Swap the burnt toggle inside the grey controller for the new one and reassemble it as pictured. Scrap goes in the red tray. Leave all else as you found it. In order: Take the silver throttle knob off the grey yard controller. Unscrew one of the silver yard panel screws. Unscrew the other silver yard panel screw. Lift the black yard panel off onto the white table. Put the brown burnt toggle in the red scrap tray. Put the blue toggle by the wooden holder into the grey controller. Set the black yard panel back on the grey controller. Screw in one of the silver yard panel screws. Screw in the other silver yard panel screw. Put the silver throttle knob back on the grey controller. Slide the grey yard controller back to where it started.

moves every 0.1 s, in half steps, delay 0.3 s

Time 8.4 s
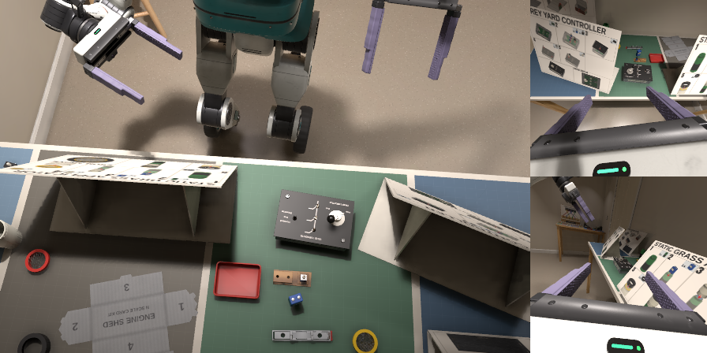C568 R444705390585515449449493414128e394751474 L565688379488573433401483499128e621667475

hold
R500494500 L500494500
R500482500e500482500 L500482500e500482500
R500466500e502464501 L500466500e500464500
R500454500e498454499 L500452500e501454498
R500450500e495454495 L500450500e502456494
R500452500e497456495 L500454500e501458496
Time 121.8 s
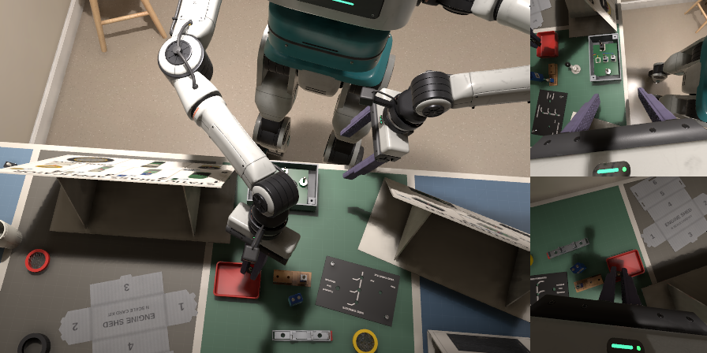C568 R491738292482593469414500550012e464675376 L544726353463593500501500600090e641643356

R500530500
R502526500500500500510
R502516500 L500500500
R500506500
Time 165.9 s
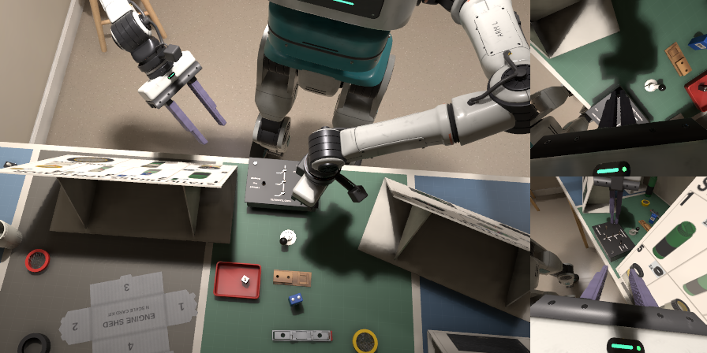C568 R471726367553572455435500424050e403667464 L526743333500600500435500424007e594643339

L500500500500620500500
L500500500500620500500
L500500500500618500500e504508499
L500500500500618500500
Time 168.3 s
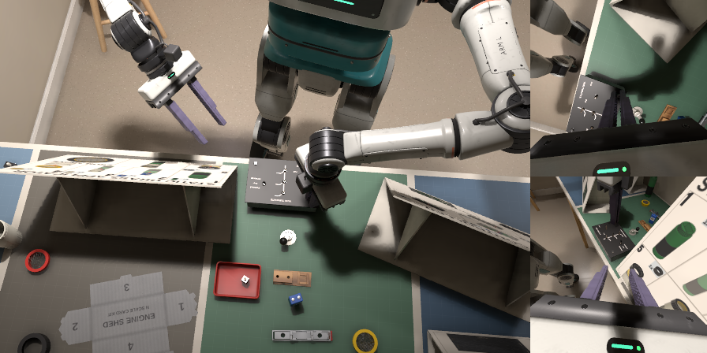C568 R471726367553572455435500424050e403667464 L526743333500600500537500407007e598655337

L500500500500392500500
L500500500500384500500e494490501
L500500500500382500500
L498498500500380500500
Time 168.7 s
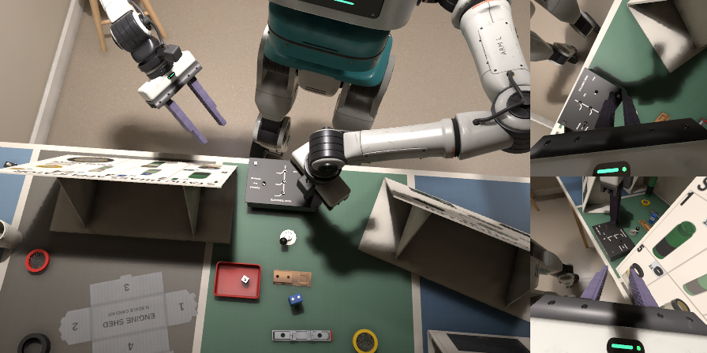C568 R471726367553572455435500424050e403667464 L526743333500600500558500419015e598655337

L500500502500380500500
L500500500500382500500e496490501
L500500500500382500500
L500500500500380500500
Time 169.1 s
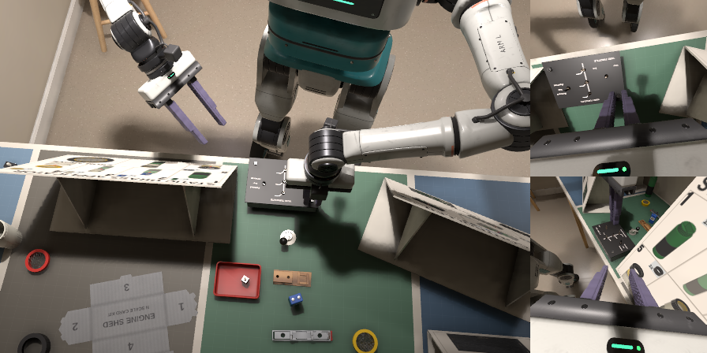C568 R471726367553572455435500424050e403667464 L526743333500600500600500492015e598654337

L500500500500380502500
L500500500500382502500e498488502
L500500500500382500500
L500500500500380500500
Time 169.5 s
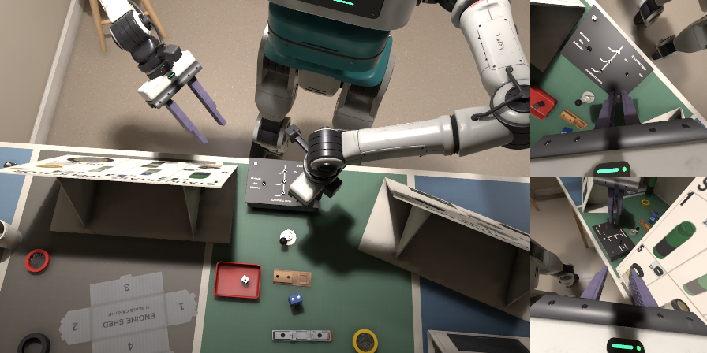C568 R471726367553572455435500424050e403667464 L526743333500600500559500581015e597652337

L500500500500380500500
L500500500500382500500e493484503
L500500500500382500500
L500498500500380500500
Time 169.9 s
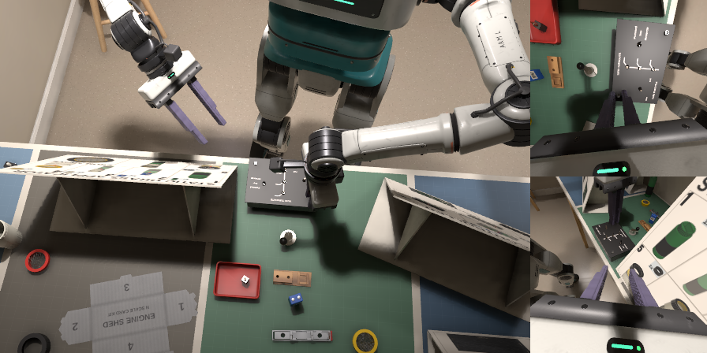C568 R470726367553572455435500424050e403667465 L526743333500600500474500597015e597650337

L500498500500380500500
L500500500500382500500
L500502500500382500500
L500500500500380500500e491482505
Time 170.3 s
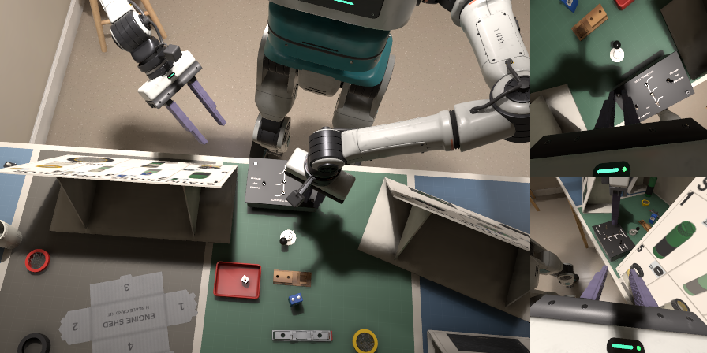C568 R471726367553572455435500424050e403667464 L526743333500600500408500540015e596648338

L500500500500382500500
L500500500500384500500
L500500500500402500484
L500498500500430500500
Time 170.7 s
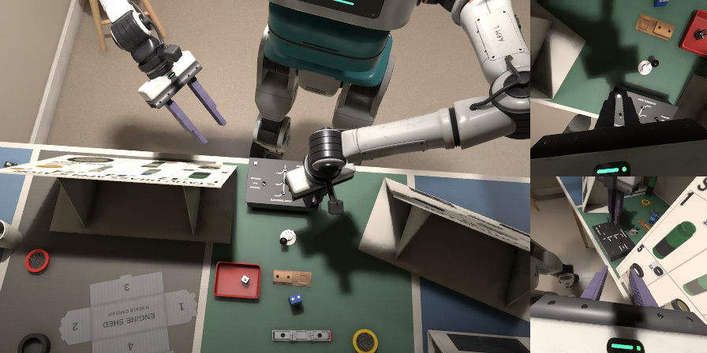C568 R471726367553572455435500424050e403667464 L526743333500600500412500453015e594645338

L500500502500458498500
L500500502500482498500
L500500500500496500500
hold
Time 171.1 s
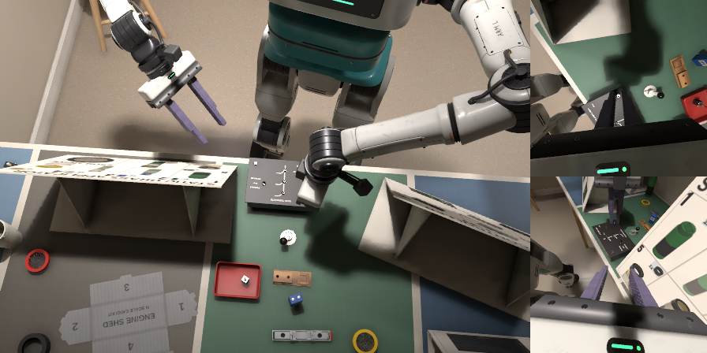C568 R471726367553572455435500424050e403667464 L526743333500600500460500408015e593642339

hold
hold
hold
L500500500500520500500
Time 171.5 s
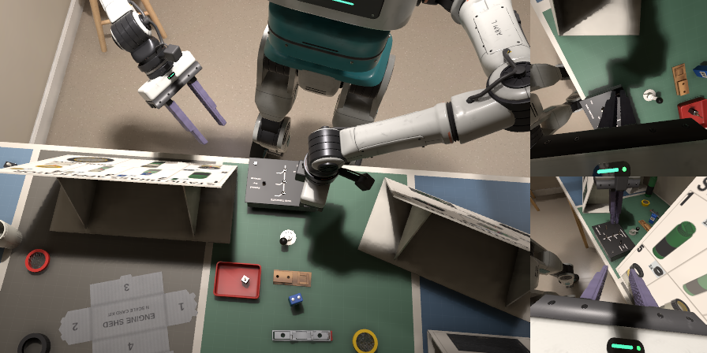C568 R471726367553572455435500424050e403667464 L526743333500600500472500404007e593642339

L500500500500544500500
L500500500500574500500
L500500500500598500500e505510497
L500500500500612500500
L500500500500618500500
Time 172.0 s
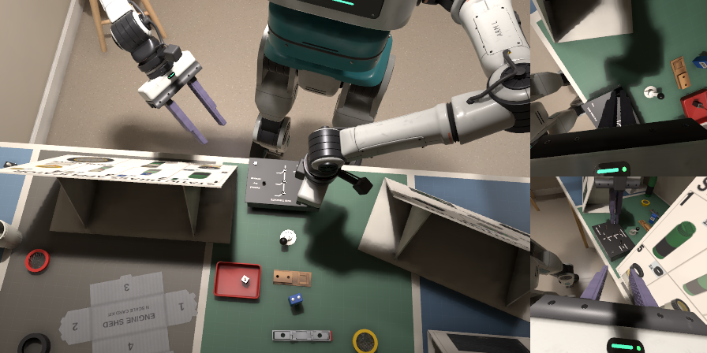C568 R471726367553572455435500424050e403667465 L526743333500600500457500410007e593643339

L500500500500618500500
L500500500500618500500
L500500500500620500500e504508499
L500500500500620500500
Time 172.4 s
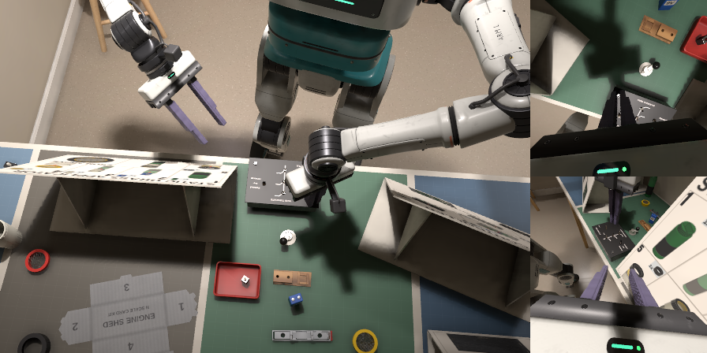C568 R471726367553572455435500424050e403667464 L526743333500600500405500468007e595646338

L500500500500620500500
L500500500500618500500
L500500500500618500500
L500500500500620500500e504508499
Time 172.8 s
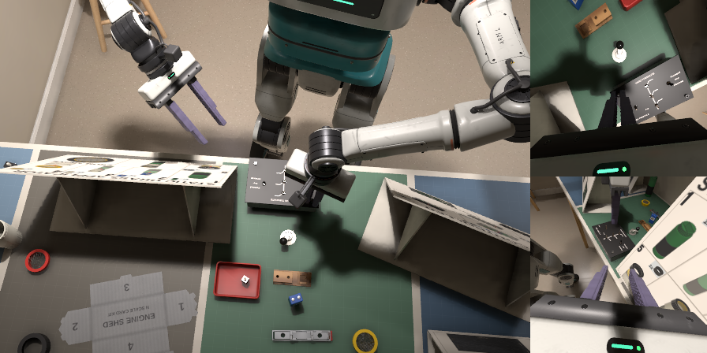C568 R471726367553572455435500424050e403667464 L526743333500600500416500554007e596648338

L500500500500620500500
L498500500500618500500
L500500502500618500500
L500500502500620500500e498504500
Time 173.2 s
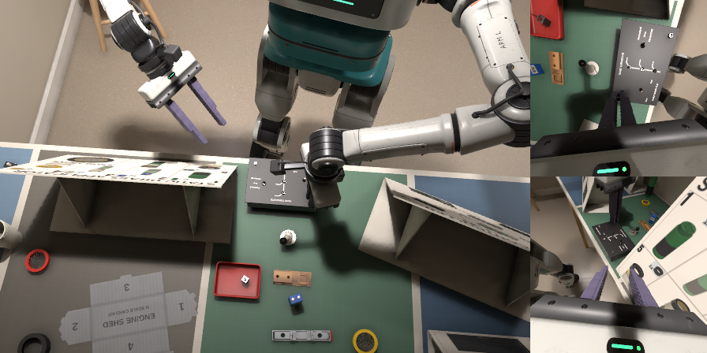C568 R471726367553572455435500424050e403667464 L526743333500600500479500598007e597651337

L500500502500620500500
L498500500500620498500
L498500500500620498500
L500500500500618500500
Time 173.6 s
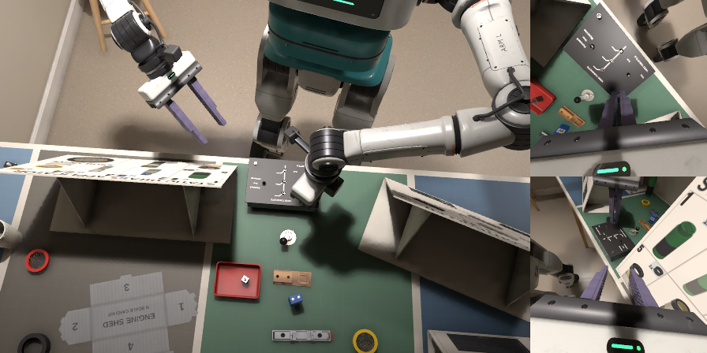C568 R471726367553572455435500424050e403667464 L526743333500600500572501570007e598653337

L500500502502618500500e500500500
L500500502500618500500
L500500502500616500500
L500500500500610500510
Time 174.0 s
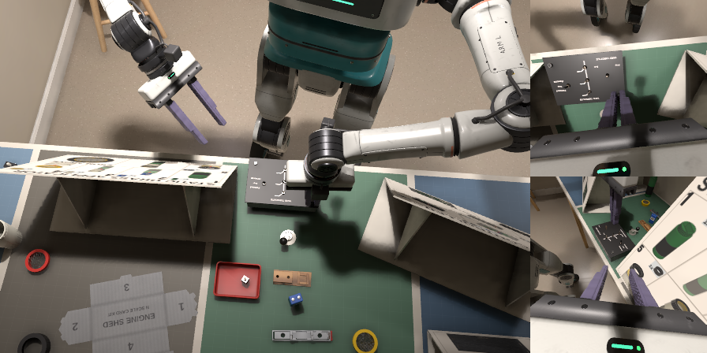C568 R471726367553572455435500424050e403667465 L526743333500600500599500487007e598655337

L500500500500586500508
L500500500500554500500
L500500500500510500500
L500500498500468500500
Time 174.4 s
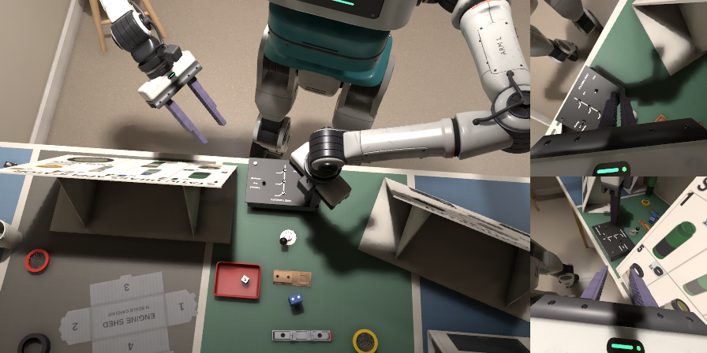C568 R471726367553572455435500424050e403667465 L526743333500600500562500422007e598656337

L500500500500428500500e494490501
L500500500500400500500
L500500500500386500500
L500500500500382500500
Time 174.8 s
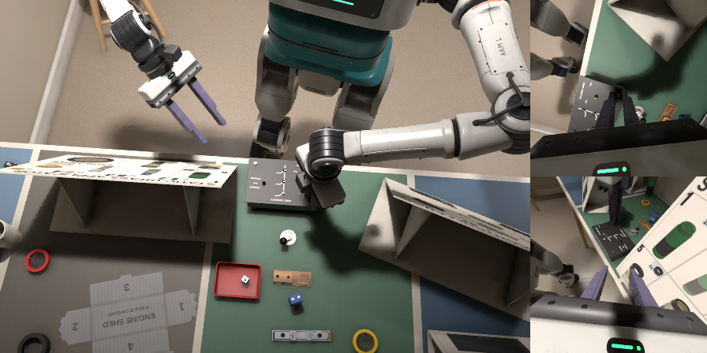C568 R471726367553572455435500424050e403667465 L526743333500600500544500410015e599656337

L500500500500380500500
L500500500500380500500e496488501
L500500500500382500500
L500500500500382500500
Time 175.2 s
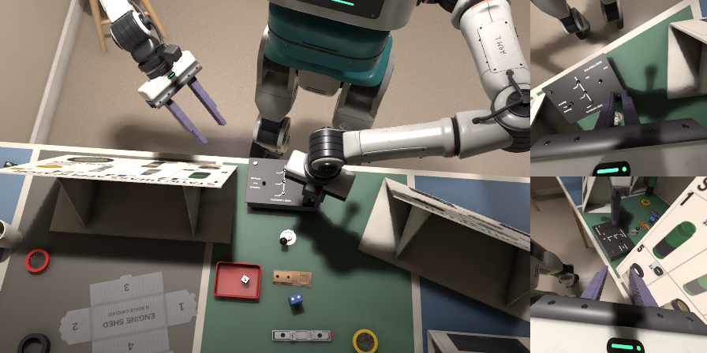C568 R471726367553572455435500424050e403667465 L526743333500600500596500470015e598655337

L500500500500380500500
L500500500500380500500
L500500500500382502500e498488502
L500500500500382502500
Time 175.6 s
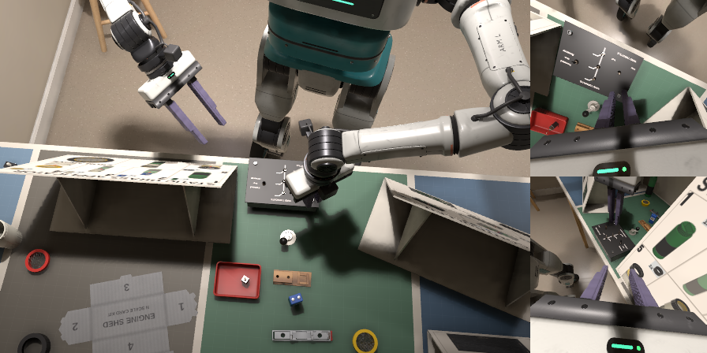C568 R471726367553572455435500424050e403667465 L526743333500600500583500556015e597653337

L500500500500380500500
L500500500500380500500
L500500500500382500500e498490502
L500500500500382500500
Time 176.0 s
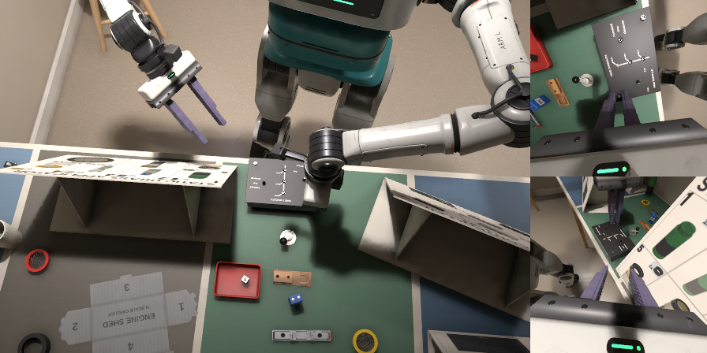C568 R471726367553572455435500424050e403667465 L526743333500600500507500600015e597651337

L500500500500380500500
L500500500500380500500e495484503
L500500500500382500500
L500498500500382500500
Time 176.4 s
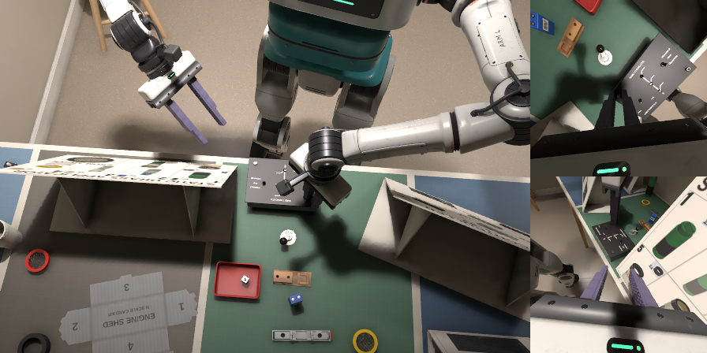C568 R471726367553572455435500424050e403667464 L526743333500600500435500576015e596649338

L502500500500380500500
L500500500500382500500e491482505
L498500500500384500500
L500500500500390500484
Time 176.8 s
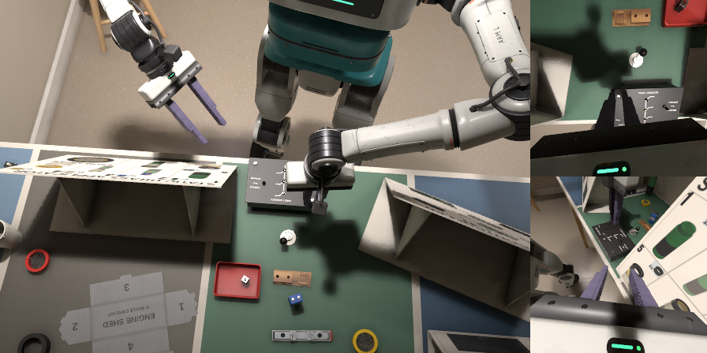C568 R471726367553572455435500424050e403667464 L526743333500600500401500485015e595647338

L500500500500414500500
L500500502500444500500
L500500500500472500500
L500500500
